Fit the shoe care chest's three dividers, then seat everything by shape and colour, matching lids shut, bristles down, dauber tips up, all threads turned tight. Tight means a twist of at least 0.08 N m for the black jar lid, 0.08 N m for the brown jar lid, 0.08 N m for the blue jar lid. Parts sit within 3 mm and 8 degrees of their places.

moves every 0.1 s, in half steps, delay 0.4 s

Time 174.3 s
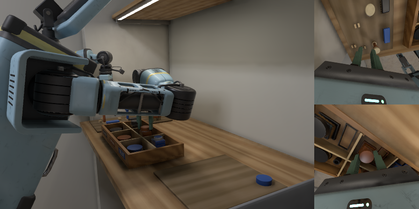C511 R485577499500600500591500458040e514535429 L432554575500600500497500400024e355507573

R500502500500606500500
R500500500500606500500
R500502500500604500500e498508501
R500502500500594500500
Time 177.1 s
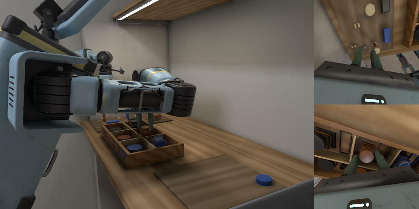C511 R485577499500600500588500452048e515532428 L432554575500600500497500400024e355507573

R498500501500390500500e502488499
R500500500498390501500
R502500499498390501500
R500500500500390500500
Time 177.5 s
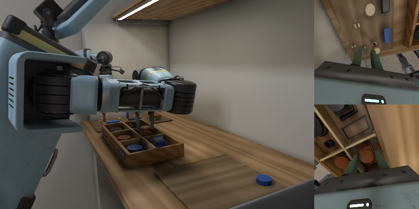C511 R485577499500600500595500533048e515530428 L432554575500600500497500400024e355507573

R499500498500388500500e503488497
R499500498500390500500
R500498500501402502500
R500500500500418500500
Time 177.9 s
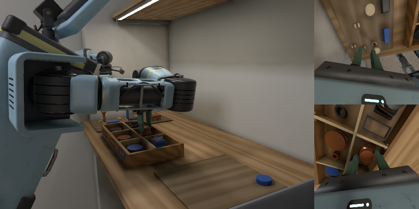C511 R485577499500600500540500592048e515529428 L432554575500600500497500400024e355507573

R500500500500450500500
hold
hold
hold
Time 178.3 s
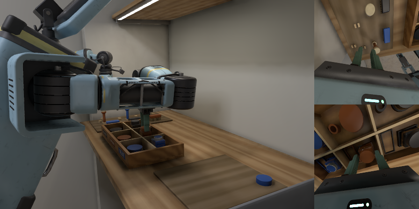C511 R485577499499600500465500594048e516527428 L432554575500600500497500400024e355507573

R500502500500500500487
hold
R500500500
hold
R500500500500520500500
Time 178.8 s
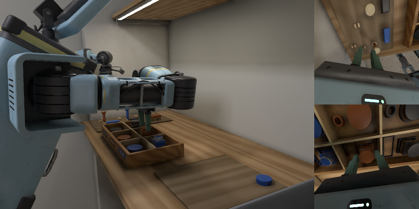C511 R485577499500600500452500588048e516527428 L432554575500600500497500400024e355507573

R500500500500552500500
R500500500500580500500e500500500
R500500500500596500500
R502500499500604500500
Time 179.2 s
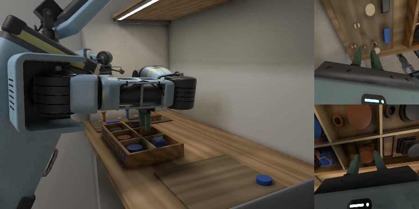C511 R485577499500600500451500587040e516527428 L432554575500600500497500400024e355507573

R502500499500608500500
R500500500499608498500e499502503
R500500500499608498500
R500500500500608500500
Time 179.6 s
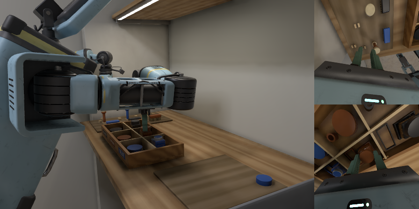C511 R485577499499600500504500600040e516528428 L432554575500600500497500400024e355507573

R500500500500608500500e499508498
R500500500500608500500
R500502500500610500500e500502500
R500502500500610500500
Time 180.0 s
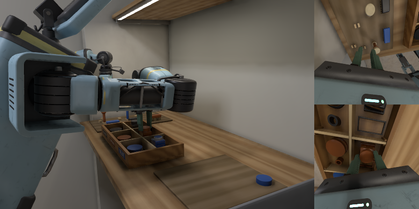C511 R485577499500600500575500566040e515529428 L432554575500600500497500400024e355508573

R502500499500608500500
R499500498500608500500
R499500498500608500500
R500502500500608500500e499506498
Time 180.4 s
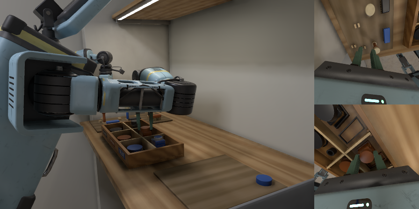C511 R485578499500600500599500490040e515531428 L432554575500600500497500400024e355507573

R500502500500608500500
R500502500500608500500
R500502500500608500500
R500502500500604500500e499508498
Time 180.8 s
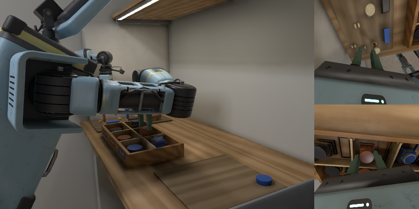C511 R485578499500600500561500421040e515533428 L432554575500600500497500400024e355508573

R500502500500592500500
R499500498500566500500
R499500498500532500500
hold
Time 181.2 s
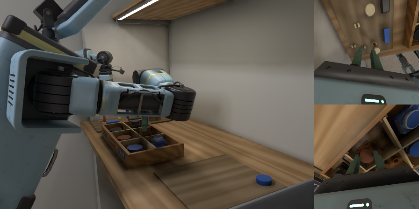C511 R485578499500600500484500401040e514535429 L432554575500600500497500400024e355507573

hold
R499500498498502501510
R499500498498502501508
hold
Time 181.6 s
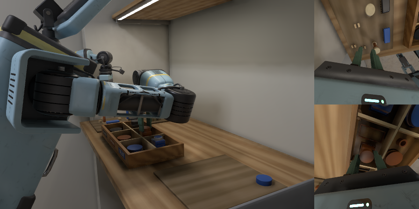C511 R485578499500600500440500420040e514537428 L432554575500600500497500400024e355507573

hold
hold
hold
R500484500
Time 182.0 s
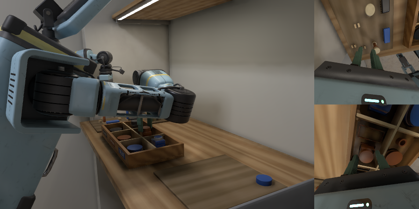C511 R485578499499600500440499420049e514537429 L432554575500600500497500400024e355507573

R501466497500498500500e506468500
R510448487500486500500e516438487
R522440474500474500500e523424472
R538454455500454500500e526450451
R553474438500434500500e528482429
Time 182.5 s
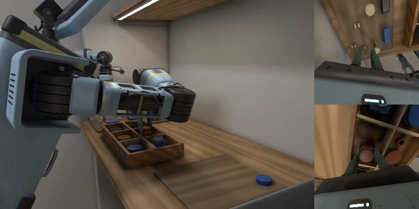C511 R485577499499600500439499420048e514536429 L432554575500600500497500400024e355507573

R566494427498422501500e527498416
R569506424498418501500e523504411
R568510422498416501500e518508409
R568508422500416500500e512506409
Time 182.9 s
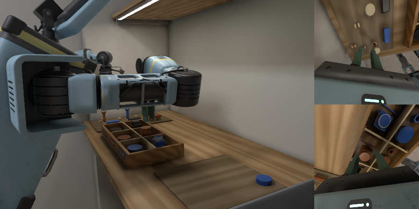C511 R491565491500600500463500407048e518523423 L432554575500600500497500400024e355508573

R568510422500414500500e507504407
R568510422500414500500e501502409
R570510421498416501500e496502413
R570510421498416501500e492500419
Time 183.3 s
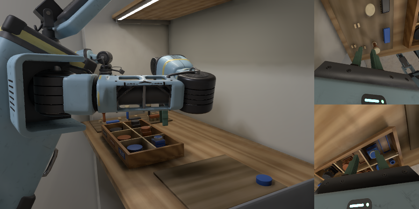C511 R506566475500600500524500403048e524524403 L432554575500600500497500400024e355507573

R567510424500416500500e488500425
R566510427500418500500e486500430
R566508427500418500500e483498436
R563510426500418500500e482500443
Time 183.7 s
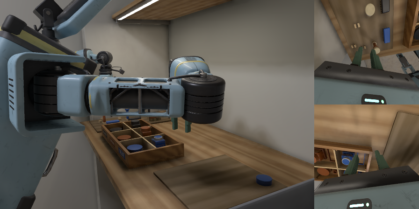C511 R522568457500600500577500436048e524524383 L432554575500600500497500400024e355507573

R565508425500418500500e481498447
R565510425500420500500e481498452
R566510427500418500500e484494459
R564508428500418500500
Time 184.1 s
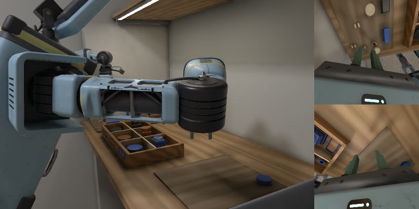C511 R536570441500600500600500493048e521524367 L432554575500600500497500400024e355507573

R565508425500418500500
R565508425500418500500
R562516428500422500500
R557526437499430498500
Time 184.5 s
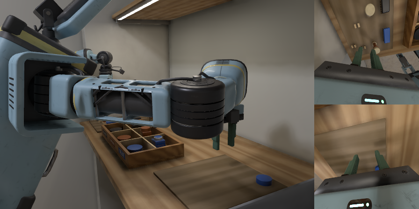C511 R551572425499600500586501551048e517524357 L432554575500600500497500400024e355508573

R543528451499446498500
R525524471500466500500
R514518486500482500500
R507512495499492498500
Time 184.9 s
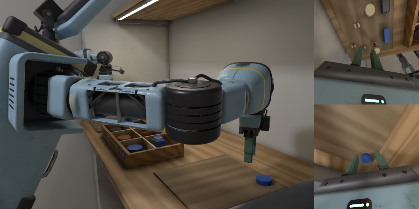C511 R565575409499600500543500590048e514524351 L432554575500600500497500400024e355508573

R503506497499496498500
hold
R500500500
hold
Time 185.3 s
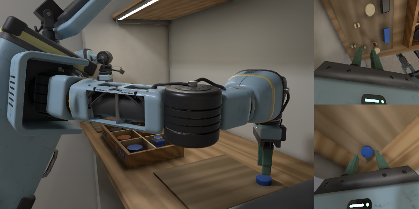C511 R570580403499600500521501598048e514525350 L432554575500600500497500400024e355508573

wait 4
R498512501500500500506
R498526501
R500532500
R501530502
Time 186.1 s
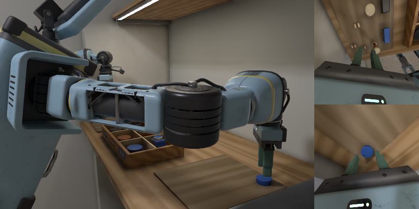C511 R570580402500600499520501598048e514525350 L432554575500600500497500400024e355508573

R500522500
R502512499
hold
R500502500
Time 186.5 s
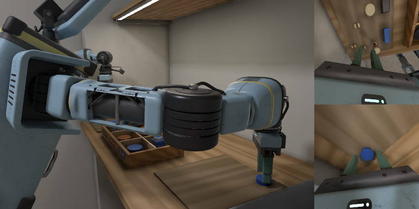C511 R570586402500600499520501598054e514527350 L432554575500600500497500400024e355508573

hold
hold
R500500500500500500481
hold
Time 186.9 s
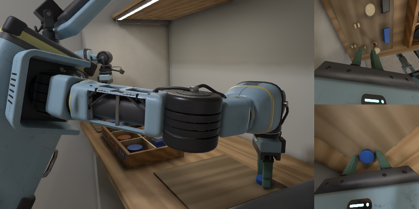C511 R570588403500600499520501598054e514528351 L432554575500600500497500400024e355508573

hold
hold
hold
hold
R496486501500498500500
